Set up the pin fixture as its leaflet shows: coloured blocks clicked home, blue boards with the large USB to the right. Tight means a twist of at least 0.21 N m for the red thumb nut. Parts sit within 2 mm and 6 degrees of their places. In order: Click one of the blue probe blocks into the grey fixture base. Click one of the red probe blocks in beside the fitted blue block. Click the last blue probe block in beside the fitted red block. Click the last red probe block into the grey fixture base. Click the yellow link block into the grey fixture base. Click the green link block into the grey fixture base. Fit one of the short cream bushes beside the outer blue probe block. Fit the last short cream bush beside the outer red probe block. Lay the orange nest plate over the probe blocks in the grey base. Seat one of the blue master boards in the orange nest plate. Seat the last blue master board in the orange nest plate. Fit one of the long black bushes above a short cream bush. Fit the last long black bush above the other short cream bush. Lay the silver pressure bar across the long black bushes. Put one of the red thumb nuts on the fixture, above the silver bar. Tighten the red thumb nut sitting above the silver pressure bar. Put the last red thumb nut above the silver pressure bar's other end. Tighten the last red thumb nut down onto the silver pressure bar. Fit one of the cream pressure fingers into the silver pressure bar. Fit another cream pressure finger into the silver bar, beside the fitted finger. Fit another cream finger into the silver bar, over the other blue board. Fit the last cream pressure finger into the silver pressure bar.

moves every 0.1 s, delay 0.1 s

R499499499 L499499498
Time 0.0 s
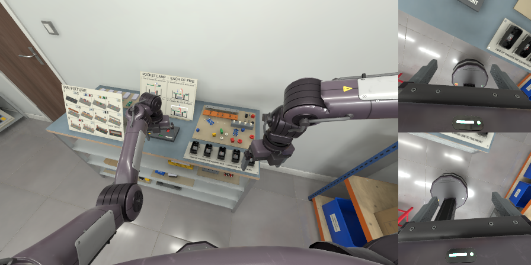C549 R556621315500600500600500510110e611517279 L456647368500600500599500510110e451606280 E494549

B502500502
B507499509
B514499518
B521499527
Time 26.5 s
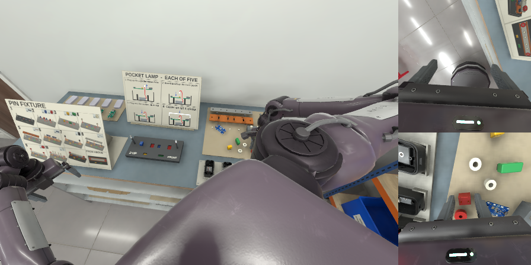C552 R571666348500600500477500597040e606549302 L373647299500600500565500576110e430605232 E451552

hold
hold
hold
hold
hold
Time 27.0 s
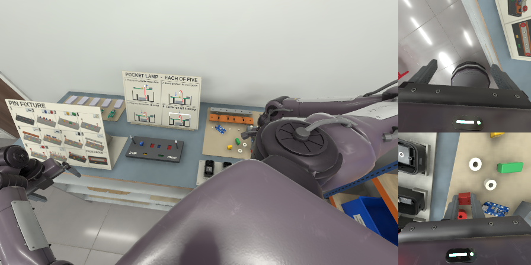C552 R571666348500600499477501597023e606549302 L373646299500600500565500576110e430605232 E451552

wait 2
R500490499
R497481498
R487477496e502500495
R475477493
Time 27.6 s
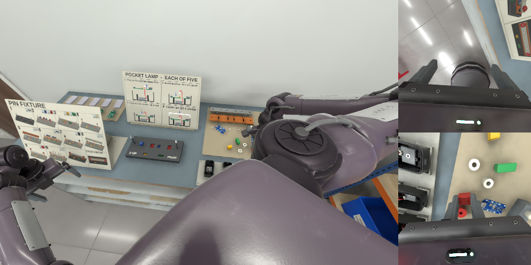C552 R569660347500600499477500597023e607549299 L373647299500600500565500576110e430606232 E451552

R463480491501501500500
R455486489500503500500
R451490489500503500500e489508529
R450492488500503500500e485509533
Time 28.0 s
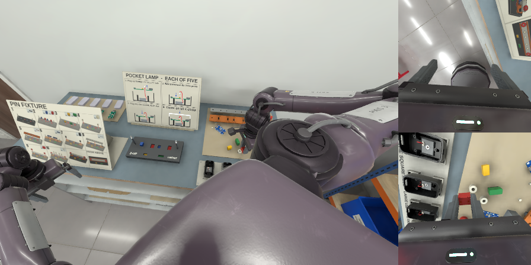C552 R553654344500600500479500598023e606550303 L373648299500600500565500576110e430606232 E451552

R449493488500504500500e480507540
R449494488500505500500e474507543
R449494489499505500500
R449493492500505501500
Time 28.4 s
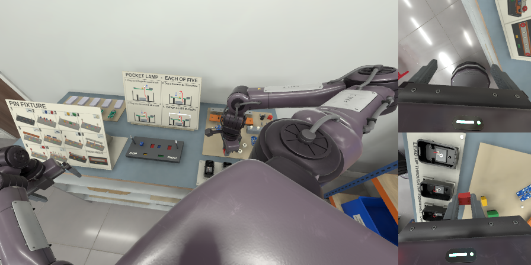C552 R530651340500600500486500599023e597553319 L374647299500600500565500576110e430606232 E451552

R448494495500506501500
R448494497500506500500
R448494500500505500500
R449494503500505500500
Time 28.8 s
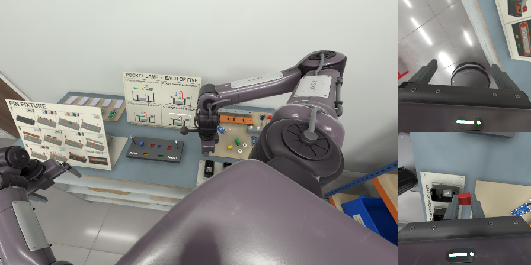C552 R508649338500600500494500600023e579553338 L374647299500600500565500576110e430606231 E451552

R450493506500506501500
R450493508500506501500 L501499498
R450493511500505500500e448495515
R450494513500504500500
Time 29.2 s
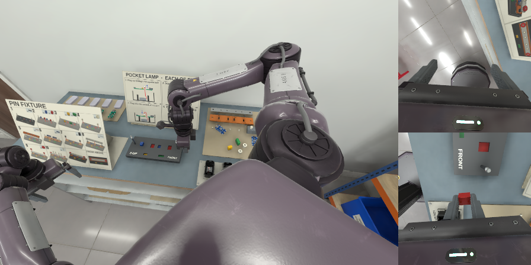C552 R485647342500600500502500600023e557553348 L374647299500600500565500576110e431606231 E451552

R451493516501504501500
R452494517500504500500
R452496517500504500500e448491498
R453499517501504501500e449490495
